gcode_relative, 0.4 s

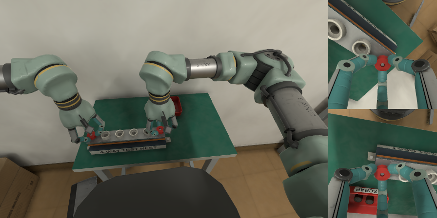R 409 -40 80, 0 0 -100, 40 92 0, 23, tips 0 -20 146, 16 10 146, -17 10 146. L 419 203 81, 0 0 -100, -91 41 0, 22, tips 0 19 146, 16 -10 146, -17 -10 146. Base. Camera 105 -10 503, 69 -10 -72, -14 -99 0

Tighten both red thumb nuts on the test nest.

T1 G91 G1 X0.0 Y0.2 Z3.9 A0.0 B0.0 C0.0 S10.2
T1 M100 (thumb) 0.0 -16.4 7.3
T1 M100 (index) 23.8 7.5 12.0
T1 M100 (middle) -20.4 12.1 11.5
T2 G91 G1 X0.2 Y0.0 Z3.0 A0.0 B0.0 C0.0 S9.9
T2 M100 (thumb) 0.0 17.5 7.8
T2 M100 (index) 18.2 -15.0 11.1
T2 M100 (middle) -18.4 -11.6 10.2
